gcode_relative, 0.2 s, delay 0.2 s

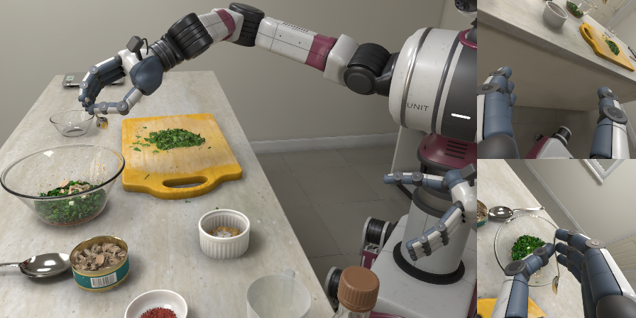R 693 -568 211, 83 -34 -44, -1 -80 60, 0, tips 0 -11 144, 23 7 147, 0 6 147, -23 6 147. L 455 -30 50, 40 -80 -45, -69 -58 43, 126, tips 0 76 145, 23 -74 147, 0 -74 147, -23 -74 147. Camera 1158 76 473, -74 -50 -45, -57 82 2

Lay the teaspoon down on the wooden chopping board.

T1 G91 G1 X-17.9 Y6.2 Z-4.9 A-4.6 B3.0 C5.6 S0.0
